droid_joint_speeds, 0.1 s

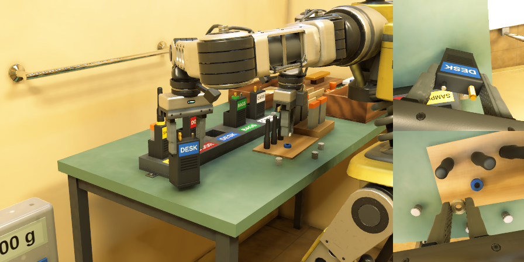R joints 85 11 -102 125 -102 82 -75, 244 6 867, 1 0 -100, 17 -98 0, 21. L joints 80 93 -88 132 -95 84 19, 289 359 906, 0 0 -100, 34 94 0, 58. Torso joints 393. Base. Camera -425 1123 1276, 63 -71 -31, -75 -67 0

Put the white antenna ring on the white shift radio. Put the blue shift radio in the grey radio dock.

[0.40, 0.48, 0.44, -0.12, 0.71, 0.23, -1.04, 1.00, 0.15, -0.45, 0.26, 0.18, 0.22, 0.34, 0.86, 0.57, 0.000, 0.000, 0.000, 0.00]
